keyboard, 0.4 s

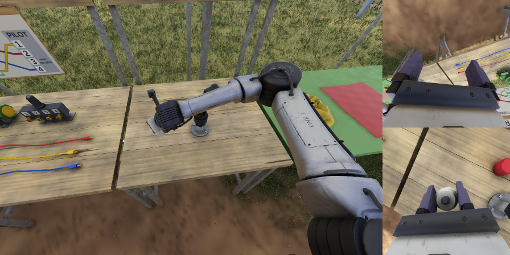R -141 460 374, -44 78 45, 72 0 70, 42. L -481 204 -181, -1 100 5, -90 -4 43, 94. Base. Head -39 53. Camera 589, 0 79 61, 100 0 0

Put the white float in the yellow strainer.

R> d66 r55 w26 e8 x4
